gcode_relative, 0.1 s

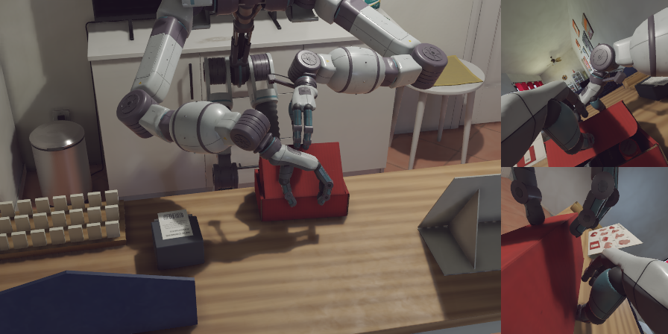R 839 16 861, 22 13 -97, 17 97 17, 55, tips 20 20 153, 30 95 155, 6 96 154. L 702 26 954, 49 -15 -86, -86 8 -51, 38, tips 22 -29 153, 30 -87 154, 6 -87 155. Base. Camera 2258 -397 1902, -83 15 -54, 18 98 0

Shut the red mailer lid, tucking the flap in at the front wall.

T1 G91 G1 X0.0 Y0.0 Z0.0 A0.0 B0.0 C0.0 S55.3
T2 G91 G1 X-2.6 Y0.7 Z-6.5 A-0.4 B-5.5 C0.0 S36.5
